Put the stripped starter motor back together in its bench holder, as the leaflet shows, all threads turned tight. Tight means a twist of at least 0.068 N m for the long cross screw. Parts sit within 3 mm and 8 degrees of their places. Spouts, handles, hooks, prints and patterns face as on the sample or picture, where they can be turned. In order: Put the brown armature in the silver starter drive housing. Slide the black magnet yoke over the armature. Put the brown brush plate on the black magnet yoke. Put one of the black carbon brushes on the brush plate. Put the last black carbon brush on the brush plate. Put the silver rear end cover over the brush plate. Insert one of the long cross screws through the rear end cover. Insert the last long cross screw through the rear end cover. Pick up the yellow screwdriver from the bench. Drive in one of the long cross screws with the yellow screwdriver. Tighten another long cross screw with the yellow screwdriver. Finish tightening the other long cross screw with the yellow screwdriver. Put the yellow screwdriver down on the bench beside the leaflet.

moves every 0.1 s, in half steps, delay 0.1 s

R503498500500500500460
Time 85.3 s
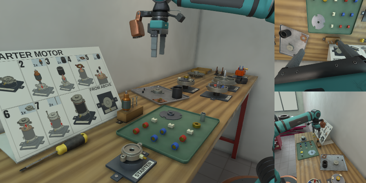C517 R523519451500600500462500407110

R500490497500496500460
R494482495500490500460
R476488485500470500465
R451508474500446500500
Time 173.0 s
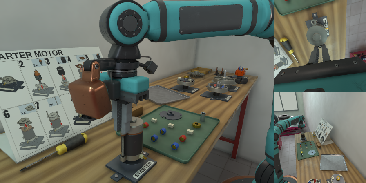C517 R492551354499600498579499439013

R507442535500502500500
R512456569500504500500
R514474600500506500500
R518494622500506500500
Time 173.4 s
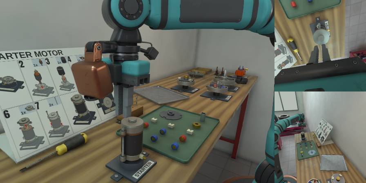C517 R493544361499600498579499438013

R519504633503508500505
R519510636503508500500
R519512639503508500500
R519514639503506500500
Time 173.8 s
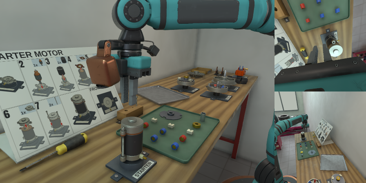C517 R496545382499600498576499435018

R519512639503508500500
R519512639
R519512639501508498500
R519512639500508500500
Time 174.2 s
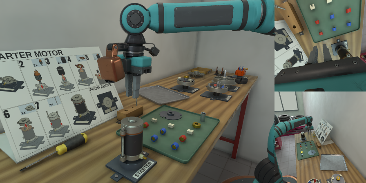C517 R498547404500600499573500432018

R519512639502508501500
R519512639503508500500
R518514638503506500500
R516518634503506500500
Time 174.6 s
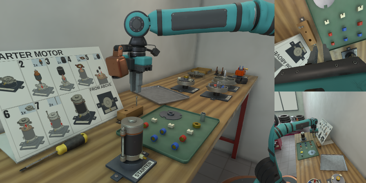C517 R501550427500600499570500429018

R517522624503506500500
R513528594
R510528562
R505522531
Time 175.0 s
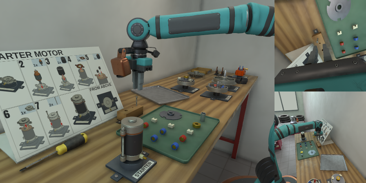C517 R503554446500600500568500427018

hold
R502502504500502500500
hold
hold
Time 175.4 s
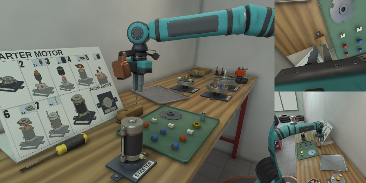C517 R504556448500600500568500426018

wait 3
R501498498
hold
hold
R501506498
R501514498
R501526498
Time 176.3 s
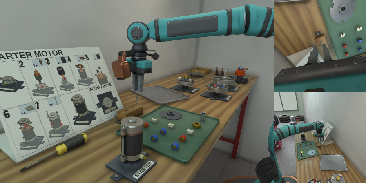C517 R503556448500600500567500426018

R503532500
R503530500
R503524500
hold
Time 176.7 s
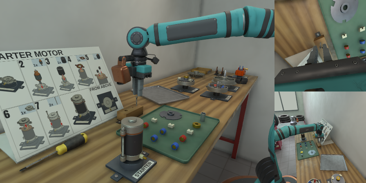C517 R503561448500600500567500426018

hold
hold
hold
R503498500500500500497
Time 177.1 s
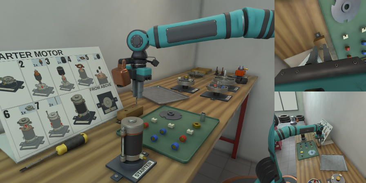C517 R503563448500600500567500426018

hold
R503498500500500500497
hold
R502498501500500500497
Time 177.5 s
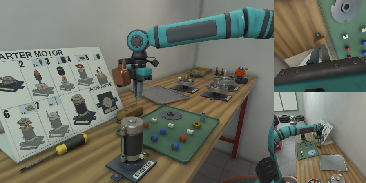C517 R504563448500600500567500426012

hold
R500498500500500500497
hold
R501494498
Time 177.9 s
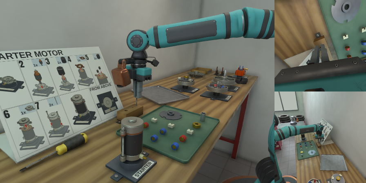C517 R504563448500600500567500426008

R503482500
R503464500
R503438497
R504420490502498501500
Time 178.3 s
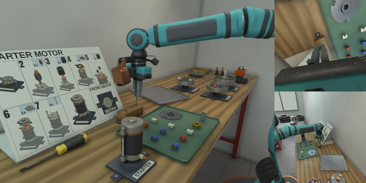C517 R503561448500600500567500426008

R502416462500496500500
R504424429500494500500
R503440396500494500500
R504452376500492500500
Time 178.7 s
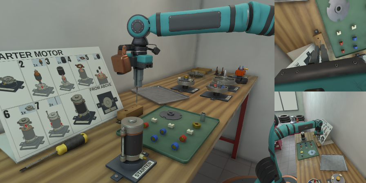C517 R504549443500600500569500427008

R504460368500492500500
R505464364500492500500
R503466362499492502500
R503466362499492502500
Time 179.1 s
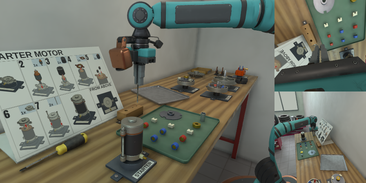C517 R504542423500600501572501430008

R505466364497490500500
R503466362498490499500
R503466362498490499500
R503468362498492499500
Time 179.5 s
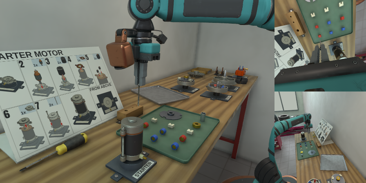C517 R504537403500600501575501434008

R505472366499492502500
R504478376499492502500
R505494403
R504508435
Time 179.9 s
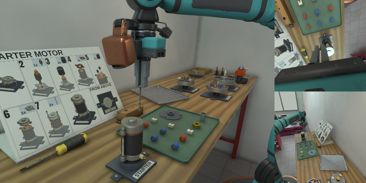C517 R504532378500600501578501438008

R503512466498498499500
hold
hold
hold
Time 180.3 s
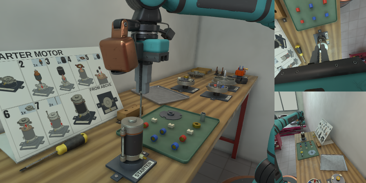C517 R504533370500600501579500439008

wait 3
R503496503
hold
hold
R503502503497500500500
R503508503496500502500
R505512504
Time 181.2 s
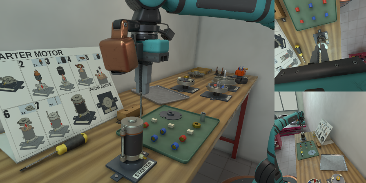C517 R505534370500600500579500439008

R503514503
R503520503
R502526501
R503538503
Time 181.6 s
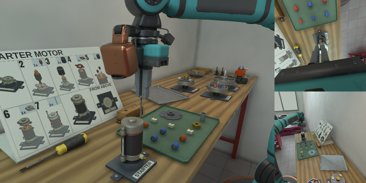C517 R505537370500600499579499439008

R502546501
R502554501
R503556500
R503548500
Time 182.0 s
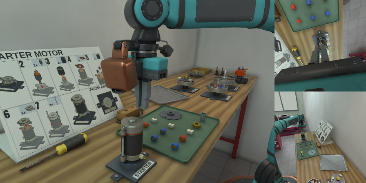C517 R504545370500600499579499439008

R504538501
R503524503
R503516503
hold
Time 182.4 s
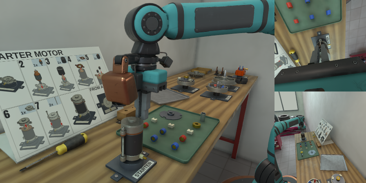C517 R505551370500600499579499439008

R502502501
hold
hold
R502500501500500500506
hold
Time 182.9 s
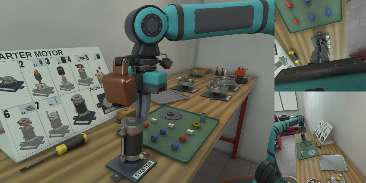C517 R505552370500600498579499439008

hold
hold
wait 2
R503482500
R500464500
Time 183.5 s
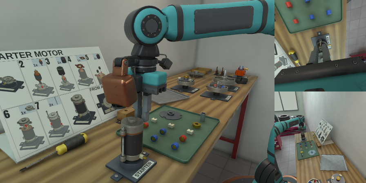C517 R505552370500600498579499439014

R490444505497500503500
R474436509492502506500
R442456518484502512500
R410486527477504520500
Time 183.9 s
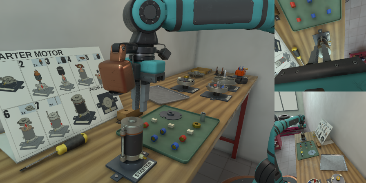C517 R502544371498600496579499439014

R388518534473504524500
R376536538471504527533
R372544540468504528500
R372546540468504528500
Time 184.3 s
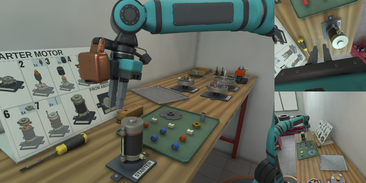C517 R484547376485597482578500437029

R375552540468504528500
R382554538471504527500
R400566532475504523500
R424574524481504518500
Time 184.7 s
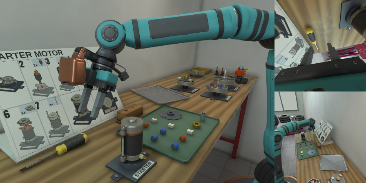C517 R464555382471589465577500436047

R454572516
R478558507495502506500
R495536503
hold
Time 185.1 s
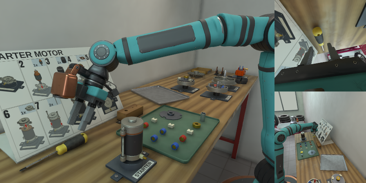C517 R455567384466585460576500435047

hold
hold
hold
R504510501
R504524501
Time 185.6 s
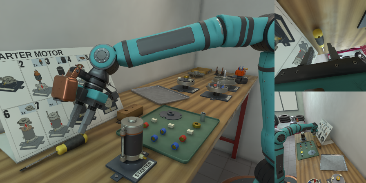C517 R455568384465585460576500435047

R503544500
R502554501
R502550501
R502538501
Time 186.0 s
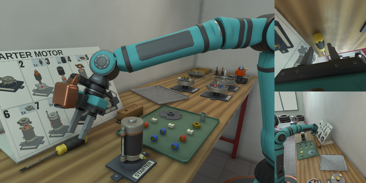C517 R455574384465585460576500435047

R502520501
hold
hold
hold
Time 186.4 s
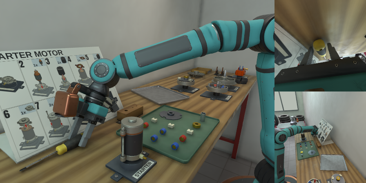C517 R455580384466585460576500435047

R504498501500500500491
hold
R503496500499500502491
R502496501
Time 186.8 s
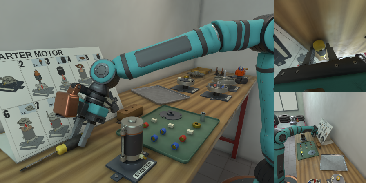C517 R456580384466585460576500435032

R502496501500500500491
R502496501500500500500
R502494501500500500491
R503482500
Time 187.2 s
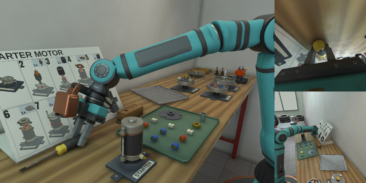C517 R455580384466585460576500435031

R504462501
R510430498505494507500
R515400498511488512500
R525376493518480519500
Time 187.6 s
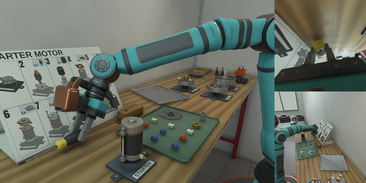C517 R456574384465585461577502436031

R532364491526474522500
R539360489533468526500
R542360489536466529500
R545360488540462530500
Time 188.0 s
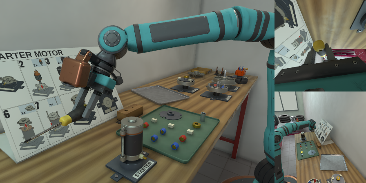C517 R461552382460586468584521450031

R546358487543460530500
R553362485547456531500
R560366483555452532500
R570372481568444535500
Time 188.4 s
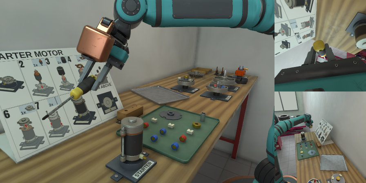C517 R468530380451585479587544478031

R575382478578438536500
R582398476587434534500
R585414476593432531500
R588432476600434526500
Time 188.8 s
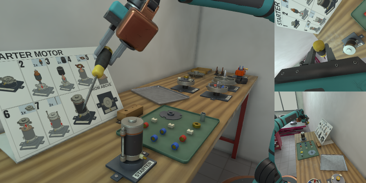C517 R480512376439579497575558531031

R588444476602436523500
R586460474602440517500
R583470475600446513500
R569488478586458508500
